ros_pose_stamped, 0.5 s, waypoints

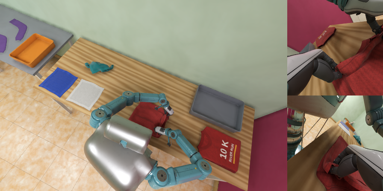R 348 -81 35, -1 7 -100, -18 98 7, 2, tips 12 37 124, 17 52 124, 5 55 125. L 536 -45 50, 0 -1 -100, -18 98 -1, 2, tips 16 -33 125, 22 -51 126, 2 -49 126. Base. Camera 8 -89 1296, 37 24 -90, 66 -74 8
right_pose: {position: {x: 0.3482, y: -0.0806, z: 0.0348}, orientation: {x: 0.090, y: -0.995, z: -0.035, w: 0.004}}
right_gripper: {position: 0.0015}
right_thumb: {thumb_x: 0.0115, thumb_y: 0.0367, thumb_z: 0.1245}
right_index: {index_x: 0.0171, index_y: 0.0516, index_z: 0.1243}
right_middle: {middle_x: 0.0051, middle_y: 0.0547, middle_z: 0.1250}
left_pose: {position: {x: 0.5363, y: -0.0452, z: 0.0501}, orientation: {x: 0.088, y: -0.996, z: 0.003, w: 0.001}}
left_gripper: {position: 0.0021}
left_thumb: {thumb_x: 0.0158, thumb_y: -0.0330, thumb_z: 0.1251}
left_index: {index_x: 0.0221, index_y: -0.0508, index_z: 0.1259}
left_middle: {middle_x: 0.0021, middle_y: -0.0493, middle_z: 0.1264}
base: {forward: 0.0000, left: 0.0000, turn_left: 0.000}

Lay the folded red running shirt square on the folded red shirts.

right_pose: {position: {x: 0.3489, y: -0.0842, z: 0.0361}, orientation: {x: 0.090, y: -0.995, z: -0.039, w: 0.004}}
right_gripper: {position: 0.0000}
right_thumb: {thumb_x: 0.0155, thumb_y: 0.0356, thumb_z: 0.1225}
right_index: {index_x: 0.0201, index_y: 0.0606, index_z: 0.1243}
right_middle: {middle_x: 0.0041, middle_y: 0.0657, middle_z: 0.1250}
left_pose: {position: {x: 0.5362, y: -0.0456, z: 0.0500}, orientation: {x: 0.088, y: -0.996, z: 0.004, w: 0.001}}
left_gripper: {position: 0.0000}
left_thumb: {thumb_x: 0.0188, thumb_y: -0.0666, thumb_z: 0.1109}
left_index: {index_x: 0.0181, index_y: -0.0286, index_z: 0.1148}
left_middle: {middle_x: 0.0047, middle_y: -0.0373, middle_z: 0.1191}
